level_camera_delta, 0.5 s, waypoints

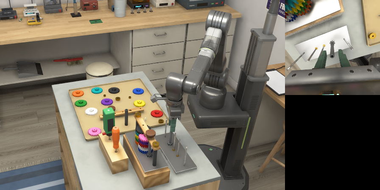R 160 964 1238, 0 100 0, -10 0 100, 34. Base. Camera 1084, 2 55 84, 100 -3 0

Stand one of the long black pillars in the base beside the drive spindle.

R454453532 B500500500
